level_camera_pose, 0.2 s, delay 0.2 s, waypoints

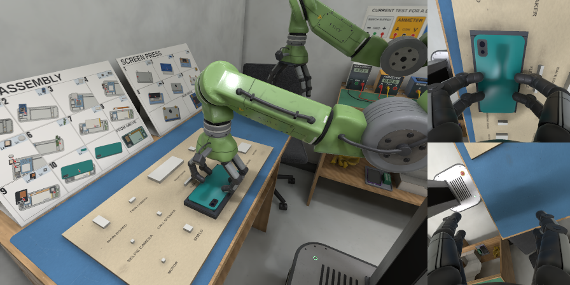R 267 257 786, -1 100 -1, -63 0 78, 126, tips 18 -74 147, 18 74 147, -18 74 147, -18 -74 147. L 8 385 427, 0 100 0, -87 0 49, 47, tips 18 31 130, 18 -32 131, -18 -31 131, -18 32 131. Base. Camera 1239, 0 53 85, 100 0 0
R567564446499600499437500578126t500500500i500500500m500500500r500500500 L502596357500600500413500549047t500500500i500500500m500500500r500500500 B500500500

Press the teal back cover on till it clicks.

R567564447499600499437500577126 L501590356500600499413500549047i500501500r500501501
